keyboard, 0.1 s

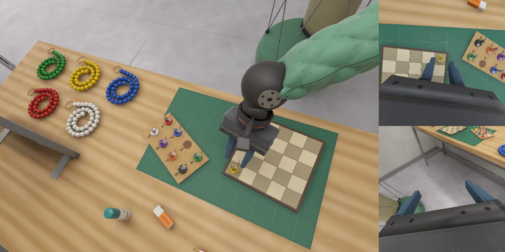R -127 463 909, 41 52 -75, -85 -8 -52, 110. L 15 537 155, -28 89 -36, -80 0 60, 33. Camera 607, -17 89 42, 98 19 0

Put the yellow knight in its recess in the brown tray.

-
